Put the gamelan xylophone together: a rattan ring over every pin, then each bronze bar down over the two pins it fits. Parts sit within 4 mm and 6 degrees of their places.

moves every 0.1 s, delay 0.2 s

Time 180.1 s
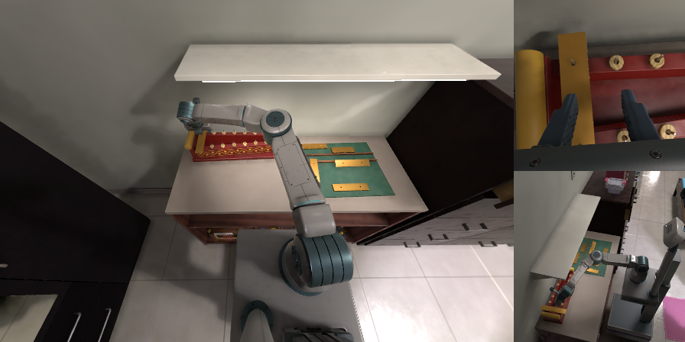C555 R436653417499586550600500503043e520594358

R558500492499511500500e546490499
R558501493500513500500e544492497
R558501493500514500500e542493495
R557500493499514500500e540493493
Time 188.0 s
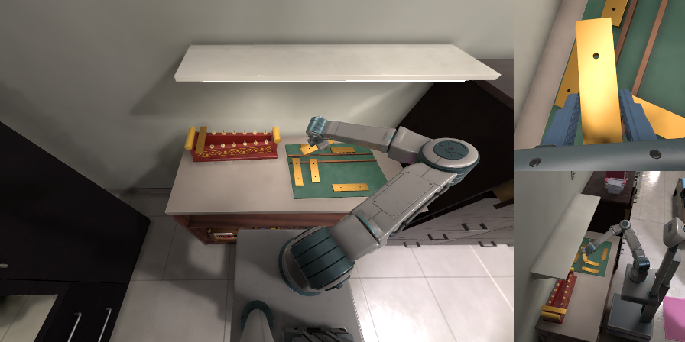C555 R576659402534584542545525414039e616584316

R445489507497483498500
R445490508498483498500e475496526
R445491508498484497500e474500527
R444493508498484497500e472501527
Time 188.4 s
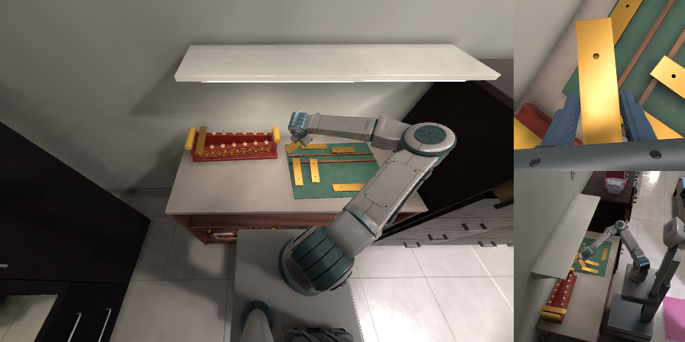C555 R553655405526585546565520427039e607581326

R444496508498484497500e470499526
R444497507498483497500
R445498507499483497500
R445497507499484497500e467503522
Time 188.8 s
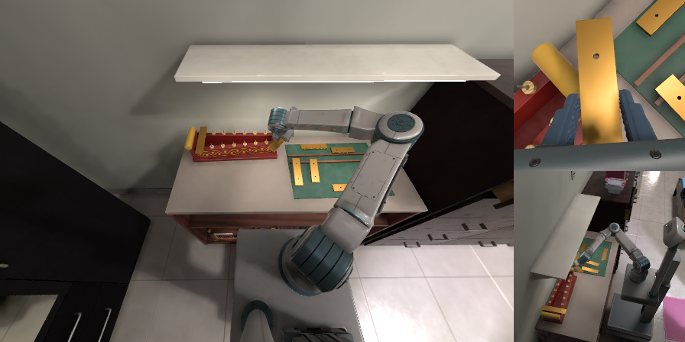C555 R529654408519586548581514444039e595581338

R445497507499485497500
R444497507499485498500
R445497506499485498500e463505518
R445497506500486497500e461507517
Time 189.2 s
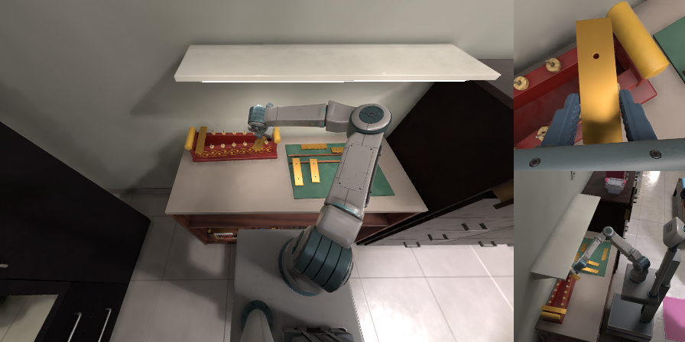C555 R506654411511586549593509464039e580582348

R445498507500487497500
R445497507500487497500
R445497506500488498500
R446497506501489498500e456509510
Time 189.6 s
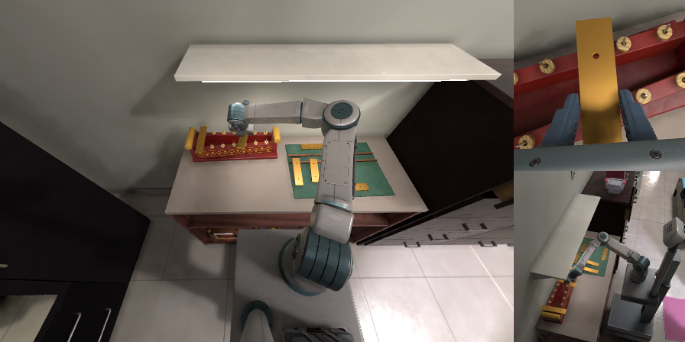C555 R482653414504587549599504484039e563584355

R446497506501490498500
R446497506500491498500
R447499506500493499500
R451502505501495500500
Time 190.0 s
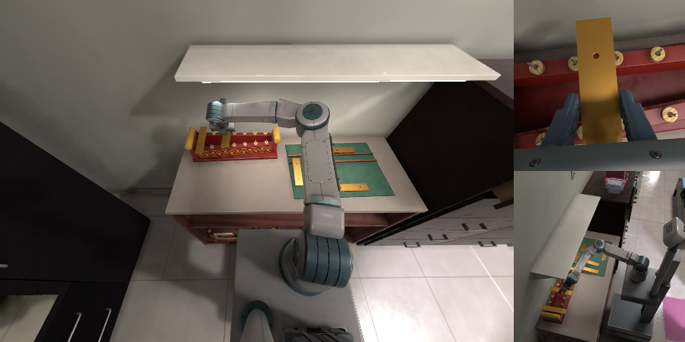C555 R459654417499587550600501500039e544588359

R464506504
R479509502e478513500
R492506501
hold
